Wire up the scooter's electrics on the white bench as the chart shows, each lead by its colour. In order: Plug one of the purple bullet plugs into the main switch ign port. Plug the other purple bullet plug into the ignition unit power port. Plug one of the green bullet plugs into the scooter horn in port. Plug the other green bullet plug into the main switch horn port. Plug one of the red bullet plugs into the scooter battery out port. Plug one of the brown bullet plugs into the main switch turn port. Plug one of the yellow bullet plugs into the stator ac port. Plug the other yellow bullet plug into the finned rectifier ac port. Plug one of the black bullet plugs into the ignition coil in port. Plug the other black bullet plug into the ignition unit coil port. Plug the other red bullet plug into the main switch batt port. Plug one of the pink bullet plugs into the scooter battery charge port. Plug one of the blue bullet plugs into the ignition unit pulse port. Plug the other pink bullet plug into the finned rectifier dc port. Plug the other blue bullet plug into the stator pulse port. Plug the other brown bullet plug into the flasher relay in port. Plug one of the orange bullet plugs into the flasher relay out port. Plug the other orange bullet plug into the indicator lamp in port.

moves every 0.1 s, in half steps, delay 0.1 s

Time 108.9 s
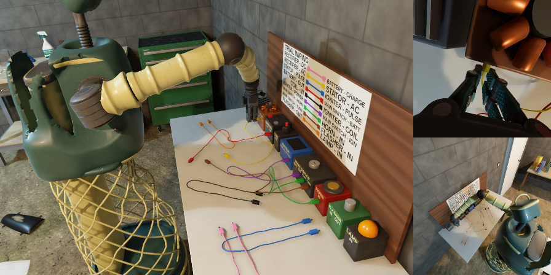C530 R547697625499600500517500402013e516573530

R500500498
R497500497500502498500
hold
hold
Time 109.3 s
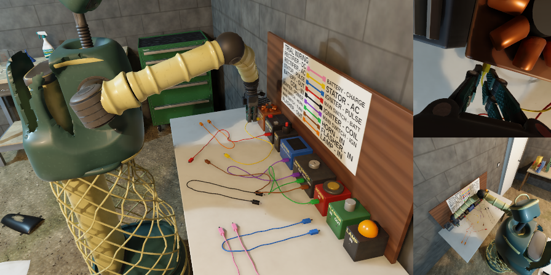C530 R547697625500600500517500401013e516573530

R500498500500500500500
hold
hold
hold
R500498498500500500517
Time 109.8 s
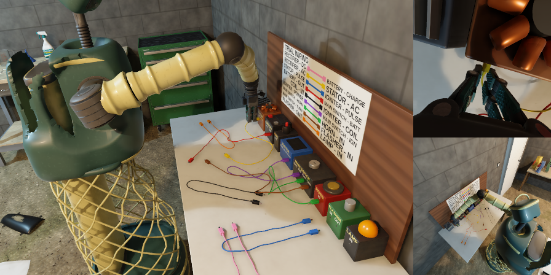C530 R547697625500600500517500401013e516573530

hold
hold
hold
hold
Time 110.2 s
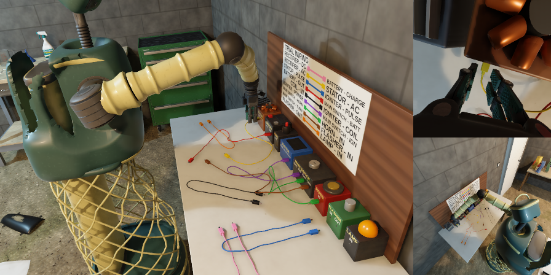C530 R547697625500600500517500401030e516573530

R495488497
R490470492500502500504
R476460469500500500500
R461460442500496500500e498442443
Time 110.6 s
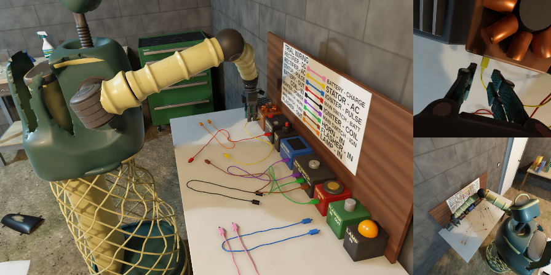C530 R544692622500600500517500401034e515566527

R452470417500474500500e503448423
R449484406498446500500e506462412
R454496407498430500500e508480411
R458504416499426502500e509494415
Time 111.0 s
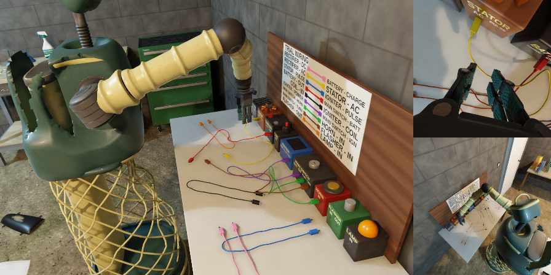C530 R533688603501600500549500413034e516557509

R464508423499424502500e509502421
R467510426498424500500e507506428
R467512428498426500500e505508431
R468512430498426500500e504508433
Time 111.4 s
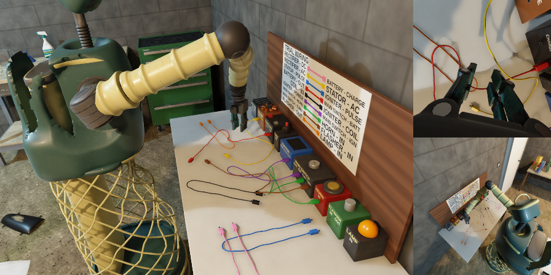C530 R526690587501600500589500454034e517558492

R468512430498424500500e502506434
R468512430498426500500e500506434
R469514427500426500500e496506435
R466514424500426500500e493504432
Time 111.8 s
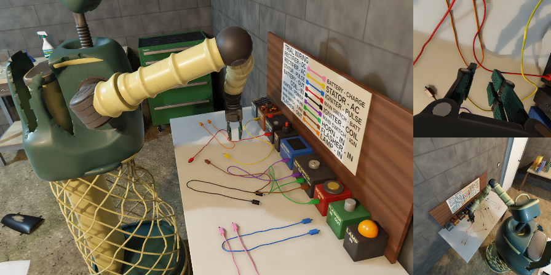C530 R519693571501600500600499510034e517559478

R466518422498432500500e492506436
R467522428498440500500e492506444
R476528444498456500500e496512462
R485532465498474500500
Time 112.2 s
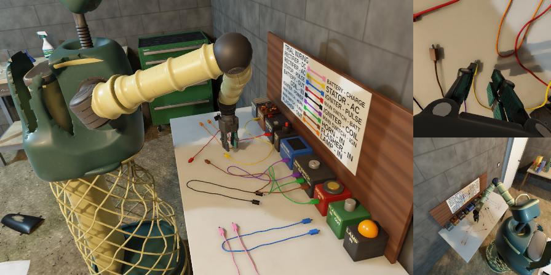C530 R512697556501600500585499552034e515561465

R491528482499488502500
R497516495
R500506500500500500500
hold
